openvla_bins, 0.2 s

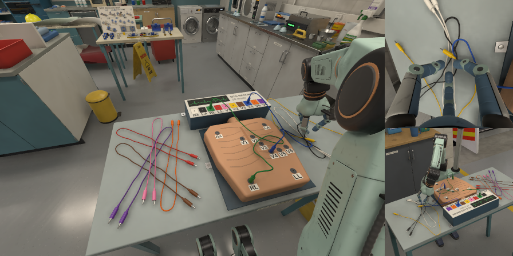R 479 1 586, 35 75 56, -86 1 52, 20, tips 0 -18 147, 16 9 146, -16 9 147. Base. Head -13 46. Camera 484, 0 -70 -72

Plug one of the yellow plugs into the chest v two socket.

126 135 130 127 124 116 36 128 128 128 128 128 128 128 128 128 128 128 128 128 128
